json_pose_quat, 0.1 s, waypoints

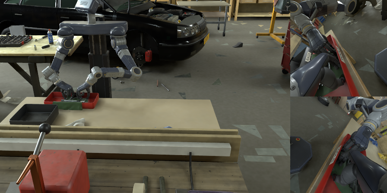R 394 -142 841, 0 0 -100, -1 100 0, 33, tips 15 23 125, 24 70 126, 7 71 126, -10 40 66, -22 39 59. L 396 -22 841, 0 -1 -100, -1 100 -1, 33, tips 15 -22 124, 24 -70 125, 6 -71 125, -10 -40 66, -21 -39 59. Base. Camera 2276 541 1744, -90 -5 -43, -5 100 -1
{"right": {"position": [0.394, -0.142, 0.841], "rotation": [0.001, -0.003, 1.000, 0.001], "gripper": 0.033, "thumb": [0.015, 0.023, 0.125], "index": [0.024, 0.070, 0.126], "middle": [0.007, 0.071, 0.126], "ring": [-0.010, 0.040, 0.066], "little": [-0.022, 0.039, 0.059]}, "left": {"position": [0.396, -0.022, 0.841], "rotation": [0.000, 0.004, -1.000, 0.003], "gripper": 0.033, "thumb": [0.015, -0.022, 0.124], "index": [0.024, -0.070, 0.125], "middle": [0.006, -0.071, 0.125], "ring": [-0.010, -0.040, 0.066], "little": [-0.021, -0.039, 0.059]}, "base": [0.000, 0.000, 0.000]}

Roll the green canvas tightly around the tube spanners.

{"right": {"position": [0.394, -0.142, 0.837], "index": [0.025, 0.071, 0.126]}, "left": {"position": [0.396, -0.022, 0.836], "rotation": [0.000, 0.004, -1.000, 0.011], "gripper": 0.034}, "base": [-0.001, 0.000, 0.000]}
